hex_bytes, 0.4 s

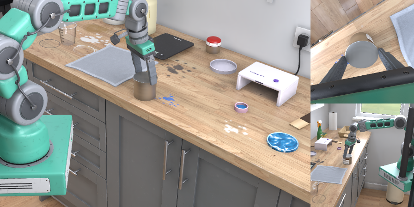R -1 784 1473, 18 98 12, -55 0 84, 85. Camera 1775, 2 52 85, 100 -4 0

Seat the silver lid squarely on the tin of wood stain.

7FB8027ED8098057FD186
